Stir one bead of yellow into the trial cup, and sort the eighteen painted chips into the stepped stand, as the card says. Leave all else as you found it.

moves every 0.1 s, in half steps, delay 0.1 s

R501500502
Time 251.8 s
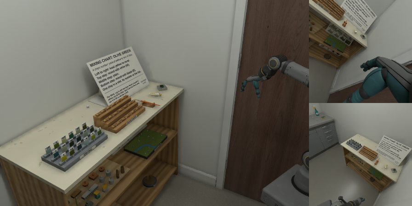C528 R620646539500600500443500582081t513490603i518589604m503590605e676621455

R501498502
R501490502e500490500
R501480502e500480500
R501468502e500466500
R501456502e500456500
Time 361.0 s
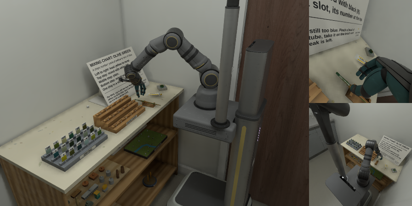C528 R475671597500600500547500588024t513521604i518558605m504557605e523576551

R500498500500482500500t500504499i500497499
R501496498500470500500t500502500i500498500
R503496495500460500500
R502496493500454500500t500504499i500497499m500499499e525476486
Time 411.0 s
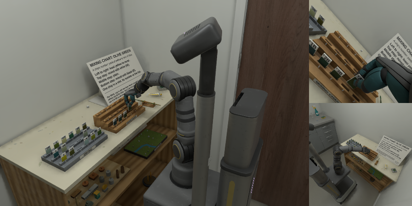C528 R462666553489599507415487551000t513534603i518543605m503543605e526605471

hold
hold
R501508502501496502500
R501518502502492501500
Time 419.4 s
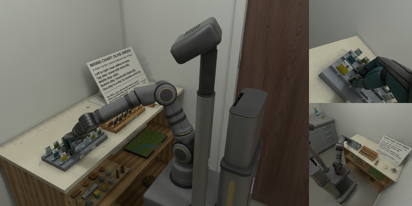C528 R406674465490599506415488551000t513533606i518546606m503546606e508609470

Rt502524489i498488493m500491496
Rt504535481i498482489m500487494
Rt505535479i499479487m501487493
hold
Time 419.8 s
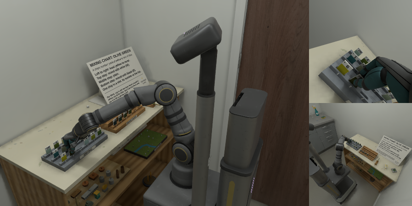C528 R406674465490599506415488551000t512536604i517545605m502545606e508609470

Ri499479488m503487492
hold
hold
R501480502
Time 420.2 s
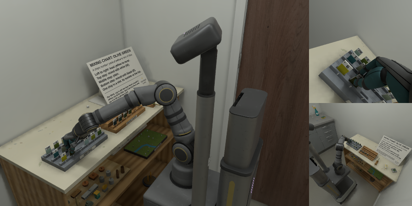C528 R406674465490599506415488551000t512536604i517545605m502544605e508609470

R501458504
R502428506
R506408513
R521400535
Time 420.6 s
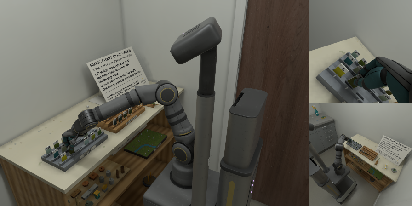C528 R406667466490599506415488551000t513536604i517545605m502544605e511608469

R537404560
R555428586
R565454604
R572478614
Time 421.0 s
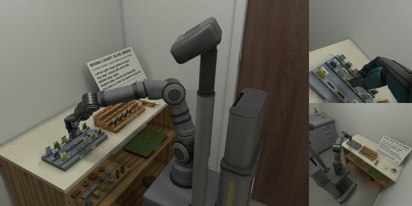C528 R412653475490599506415488551000t513536604i517545605m502544605e521605463

R574488620t504533480m502487493
R574492620
R574492620
R574492620
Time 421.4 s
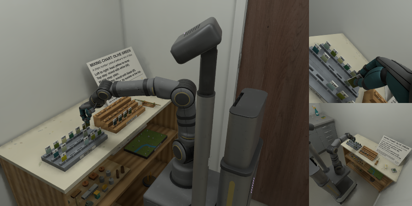C528 R424651494490599506415488551000t513536604i517545605m503544605e528605456

R576492619
R577494621
R577494621
R575496621
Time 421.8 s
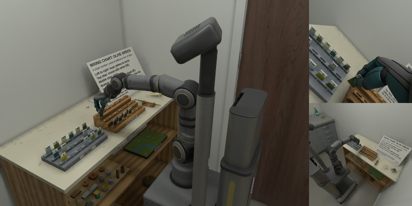C528 R436649513490599506415488551000t513536604i517545605m503544605e530604456

R574494620
R574494620
R576494619
R576494619
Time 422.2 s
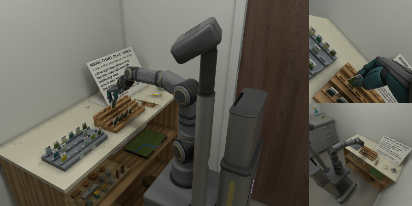C528 R448649532490599506415488551000t513536604i517545605m503544605e529604461

R576498619
R574508618
R570524613
R558556593
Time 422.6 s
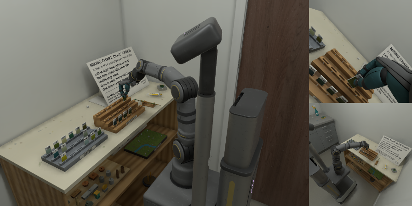C528 R461649551490599506415488551000t513536604i517545605m503544605e526605471

R542584569
R525594540
R512582519
R504554507
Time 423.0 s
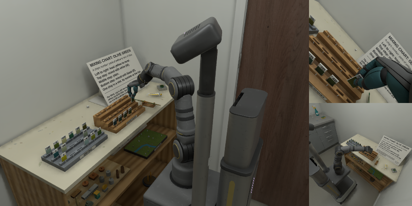C528 R467661562490599506415489551000t513536604i517545605m503544605e525607477

Rt503533480m501486491
R500510500
hold
hold
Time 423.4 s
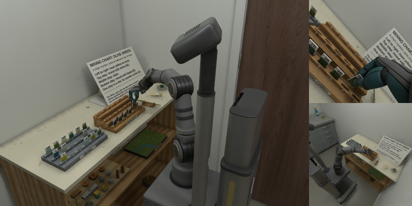C528 R468666562490599506415488551000t513536604i517545605m504544605e525607478

hold
hold
R500500500501500502500
R498500499
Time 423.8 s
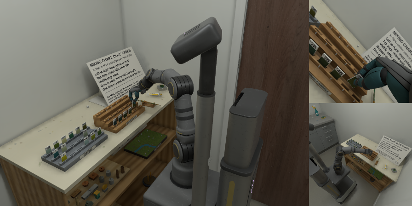C528 R468666562490599506415488551000t513536604i517545605m504544605e525607478

hold
hold
hold
hold
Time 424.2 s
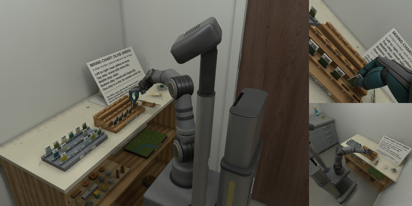C528 R468666562489599506415488551000t513536604i517545605m504544605e525607477

R500508500502492493500
R500516500504484486500
R500522500
R500520500
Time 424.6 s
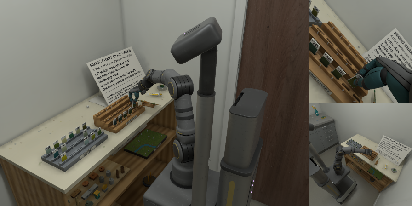C528 R468667562493599507412490546000t513536604i517545605m504544605e524607479

R500518500
R500516500
R498518501
R498518501
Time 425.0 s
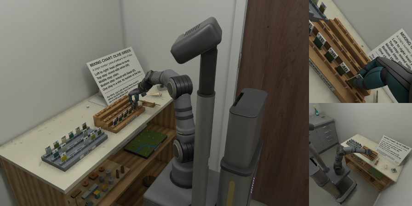C528 R468670562495600507411492544000t513536604i517545605m504544605e524608479

R500514500
R500508500
hold
hold
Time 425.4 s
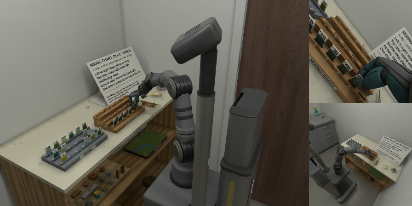C528 R468673562495600507411492545000t513536604i517545605m504544605e524608480

hold
R500504500
R500508500t501526487i499484492m500489494
Rt500509497i500494498m500496499
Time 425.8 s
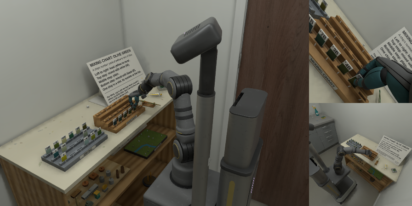C528 R468673562495600507411492545000t513536604i517545605m504544605e524608480

Rt500499500i500501500m500501500
Rt500499500
Rt500499499i499502499m500502499
Rt500499500i500502500m500502500
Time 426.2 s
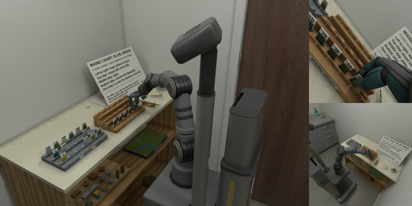C528 R468674562495600507411492545000t513533605i518547605m504546606e524608480

Rt500494500i500506500m500506500
Rt500491500i500508501m500507500
Rt500493500i500506501
Ri500502500
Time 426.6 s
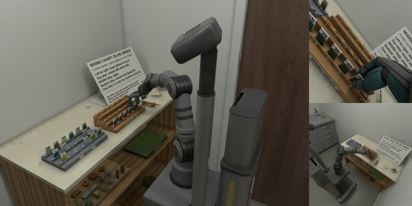C528 R468674562495600507411492545013t513527605i517553605m504552605e524608480

hold
hold
hold
hold
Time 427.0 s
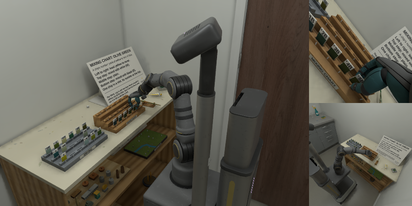C528 R468674562495600507411492545016t513525605i517554605m504554605e524608480

R499482502m499500500
R498460501
R496430499
R489410493
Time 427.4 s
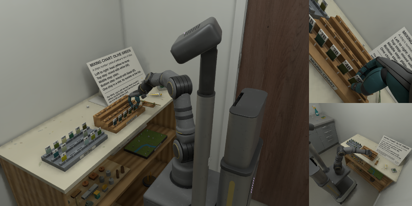C528 R468670562495600507411492544016t513525605i517554605m503554605e524607479

R468406476
R443414457
R418444437498502501500
R402476425499504502500
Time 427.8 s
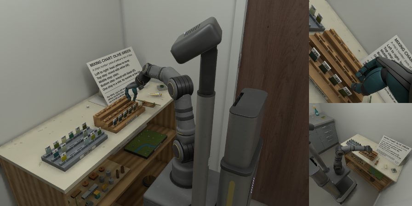C528 R462656558495600507411492545016t513525605i517554605m503554605e524606475

R391500418
R389512417499504504500
R388516415
R388518415499504504500
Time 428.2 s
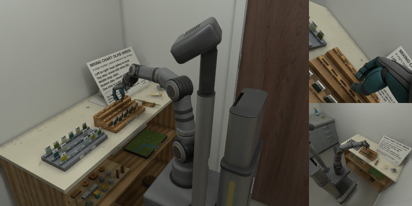C528 R445655545494600507412491547016t513525605i517554605m503554605e522606472

R388518415499504502500
R388518415499504502500
R389518417497504503500
R391518418497504505500
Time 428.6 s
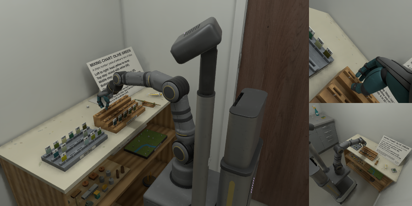C528 R427658531493600507413490549016t513525605i517554605m503554605e517607473

R404518427e457514511
R421520438499504504500e461514510
R440524454
R454526466
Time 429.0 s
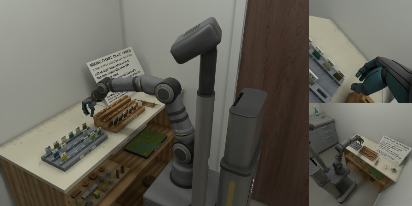C528 R412662520491599506414489551016t513525605i517554605m503554605e510609474

R471520480
R486512490
hold
hold
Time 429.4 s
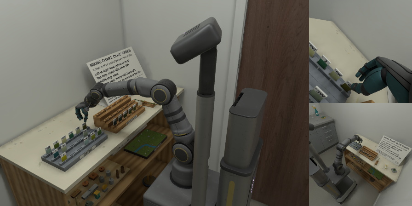C528 R407665516490599506415489551016t513525605i517554605m503554605e508610474

hold
hold
hold
R501498502
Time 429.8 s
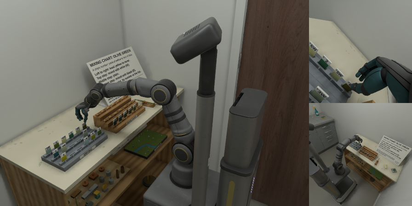C528 R407665516490599506415489551016t513525605i517554605m503554605e508610474

hold
hold
R501518502
R503538503
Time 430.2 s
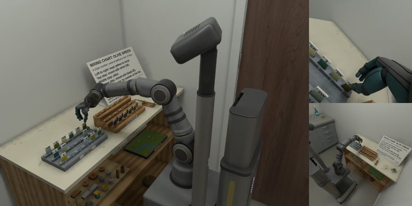C528 R407665516490599506415489551016t513525605i517554605m503554605e508610474

R502552501
R502552501
R501536502
hold
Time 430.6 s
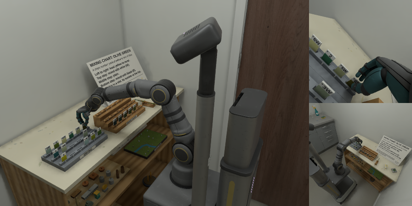C528 R407672516490599506415489551016t513525605i517554605m503554605e507611475

hold
Rt500504500i500498500m500497500
Rt500506500i500496500m500495500
Rt500506500m500495500
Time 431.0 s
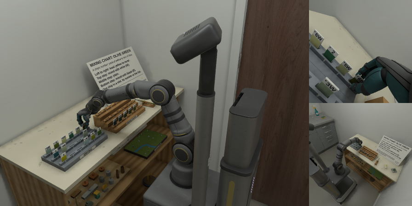C528 R407674516490599506415489551014t513527605i517553605m503552605e507611475

Rt500506500i500496500m500495500
Rt500506500i500496500m500495500
Rt500506500i500496500m500495500
Ri500495500m500495500
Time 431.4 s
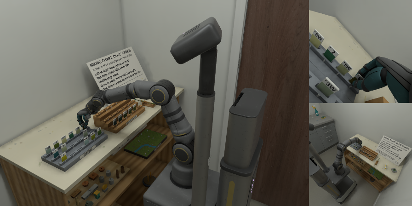C528 R407674516490599506415489551002t513533605i517548605m503546606e507611475

Rt500501499i500495500m501499499
Rt500504499i500498500m501498499
Rt501518493i500493496m501494497
Rt503531485i499485492m500490495
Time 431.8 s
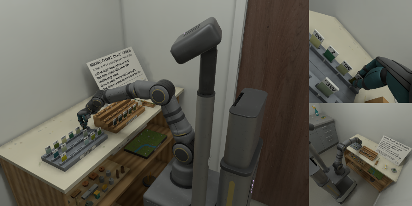C528 R407674516490599506415489551000t513533605i517545606m504545606e507611475

Rt505537477i498479487m501486492
Rt505536478i498479488
R501488502t505535479
R501468502
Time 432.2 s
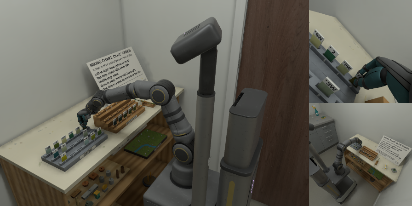C528 R407674516490599506415489551000t512536605i518545605m501545606e507611475

R503440503
R506412506
R523398520
R548398540
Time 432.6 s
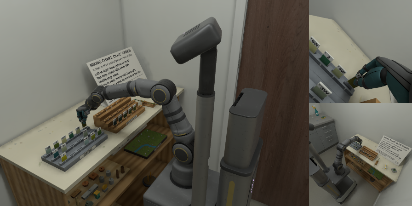C528 R408664517490599506415489551000t513536605i518545605m501544605e509610474

R574418563
R593444580
R605470589
R610484592
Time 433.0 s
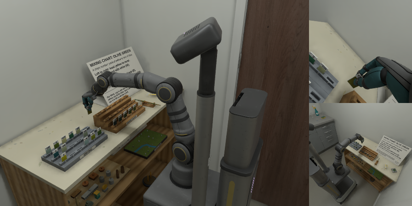C528 R419652526490599506415488551000t513536605i518545605m501544605e517607473

R610490594
R611490596
R611492596
R613492595
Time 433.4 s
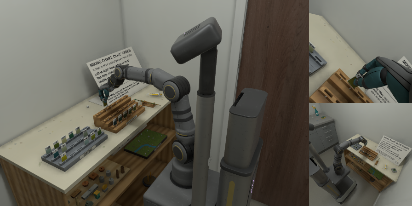C528 R437650541490599506415488551000t513536605i518545605m501544605e522606473

R613492595
R613492595
R611496596
R610506594
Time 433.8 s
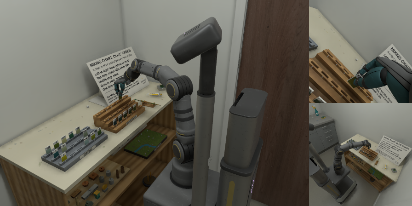C528 R453649555490599506415488551000t513536605i518545605m501544605e524606475

R599534585
R579568568502500501500
R554592546
R531594526
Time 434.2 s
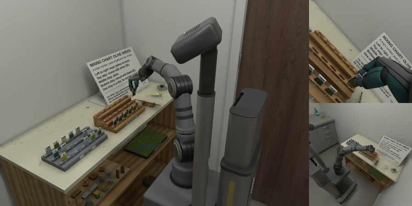C528 R471655569490599506415488551000t513536605i518545605m501544605e525609483

R514572510
R505542503
hold
hold
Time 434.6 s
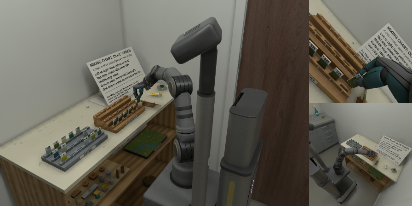C528 R474666572489599507415488551000t513536605i518545605m501544605e525609484

hold
R498500501
hold
hold
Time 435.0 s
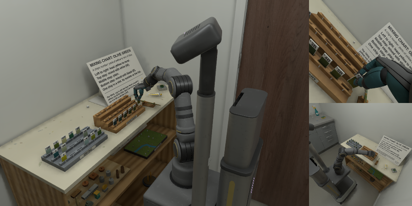C528 R474666572489599507415488551000t513536605i518545605m501544605e525609484

R498500501
Rt504535479i498478487m503486492
R498500499
hold
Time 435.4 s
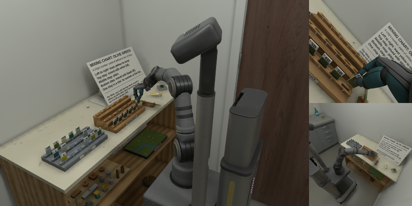C528 R473666572489599507415488551000t513536605i518545605m502544605e525609484

Rm501487493
hold
hold
R501508502498490494500
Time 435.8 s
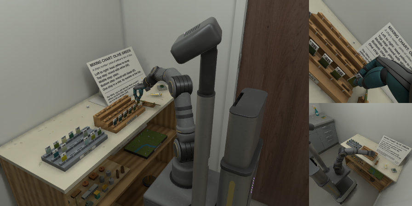C528 R473666571489599507415488551000t513536605i518545605m505544606e525609484

R501516502497482490500m499488493
R501522502497482490500
R501520502
R500516500m503486492
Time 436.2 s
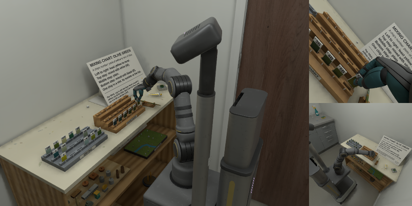C528 R474668571493600505411492544000t513536605i518545605m501544605e525610487

R500516500
R500518500
R498518501
R500514500m501487493
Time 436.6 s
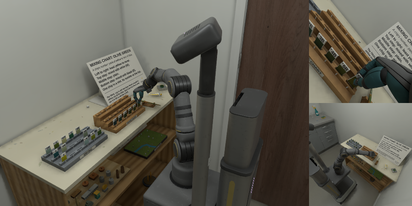C528 R474671571494600505410492543000t513536605i518545605m503544605e525611488

hold
hold
hold
hold
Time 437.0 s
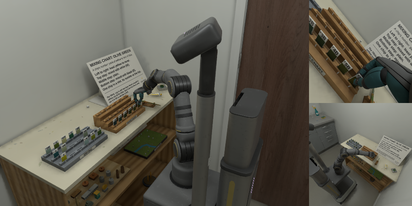C528 R474673571494600505410492543000t513536605i518545605m504544606e525611488

hold
R499504502
R499508502t503527486i499483492m501490495
R498508501t501510497i499494498m500496499
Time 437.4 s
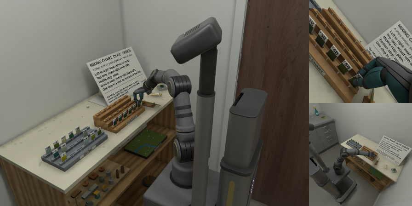C528 R474673572494600505410492543000t513536605i518545605m504544606e525611488

R500506500t500499500i501500500m500501500
Rt500499500i501501500m499501500
Rt500499499i501502499m500502499
Rt500499499i500502499m500503499
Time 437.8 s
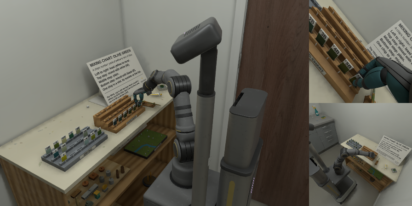C528 R474674572494600505410492543000t513533605i518547605m504546606e525611488

Rt500494500i500506500m500506500
Rt499489499i500509500m500507500
Rt499492500i500507501
Rt500496500i500502501
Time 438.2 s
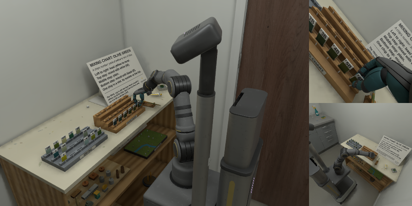C528 R474674572494600505410492543014t513527605i518554605m504552606e525611488

Ri500499500
Ri500498500
hold
hold
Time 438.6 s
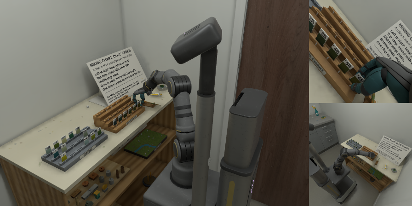C528 R474674572494600505410492543017t513525605i518554605m504554605e525611488

R498480501
R498456501
R497426497
R490406488
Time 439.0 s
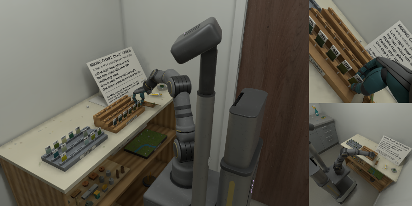C528 R473670572494600505410492543017t513525605i518554605m504554605e525611487

R472402464
R452412439500502500500
R434442414
R420472397
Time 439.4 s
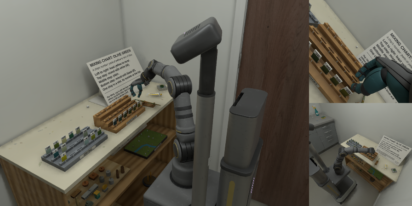C528 R470657567494600505410492544017t513525605i518554605m504554605e524609483

R414494388499502502500
R412504385
R412508385501504502500
R412510385
